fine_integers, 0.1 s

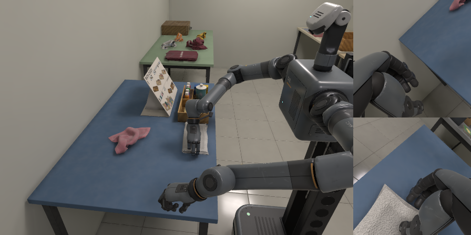R 507 -50 19, -1 -11 -99, -2 99 -11, 36, tips 17 21 123, 26 73 125, 6 73 124, -13 40 67. L 561 399 134, 11 -3 -99, -97 21 -11, 25, tips 17 -26 123, 25 -67 124, 6 -68 124, -13 -40 67. Base. Camera 500 901 789, 9 -85 -52, -99 -11 -1
50678,-5007,1876,235,-31284,1684,3588,1656,2053,12345,2588,7273,12460,560,7308,12444,-1311,4031,6652,56122,39916,13413,-19324,23897,-1403,2524,1683,-2584,12341,2538,-6742,12442,560,-6774,12421,-1307,-3987,6675,0,0,0

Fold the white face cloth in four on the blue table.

50663,-5537,1767,234,-31243,2093,2611,1657,2552,12345,2588,6773,12460,560,6808,12444,-1347,4015,6603,56161,39930,13385,-19325,23899,-1399,2521,1694,-2554,12325,2495,-6810,12403,560,-6818,12455,-1309,-3987,6686,0,-3,0
